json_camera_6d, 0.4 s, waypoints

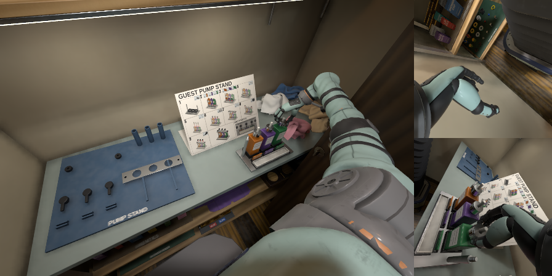R 342 -77 746, -2 67 74, -100 -6 3, 29, tips 12 17 105, 20 58 106, 5 59 106. L -302 758 481, 4 96 27, 42 23 -88, 39, tips 13 -4 104, 12 -75 105, 6 -36 62. Base. Head -31 46. Camera 1482, 2 -67 -74
{"right": {"position": [0.342, -0.077, 0.746], "rotation": [-0.070, 0.735, -0.674, -0.997, -0.063, 0.035], "gripper": 0.029, "thumb": [0.012, 0.017, 0.105], "index": [0.020, 0.058, 0.106], "middle": [0.005, 0.059, 0.106]}, "left": {"position": [-0.302, 0.758, 0.481], "rotation": [0.908, -0.145, 0.393, 0.418, 0.230, -0.879], "gripper": 0.039, "thumb": [0.013, -0.004, 0.104], "index": [0.012, -0.075, 0.105], "middle": [0.006, -0.036, 0.062]}, "base": [0.000, 0.000, 0.000], "head": [-0.548, 0.803]}

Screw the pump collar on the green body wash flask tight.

{"right": {"position": [0.342, -0.076, 0.747], "rotation": [-0.371, 0.680, -0.632, -0.928, -0.284, 0.240], "gripper": 0.012, "thumb": [0.014, 0.035, 0.100], "index": [0.019, 0.051, 0.103], "middle": [0.005, 0.051, 0.103]}, "left": {"position": [-0.302, 0.758, 0.481], "rotation": [0.908, -0.146, 0.393, 0.417, 0.229, -0.879], "gripper": 0.039, "thumb": [0.013, -0.004, 0.104], "index": [0.012, -0.075, 0.105], "middle": [0.006, -0.036, 0.062]}, "base": [0.000, 0.000, 0.000], "head": [-0.547, 0.803]}
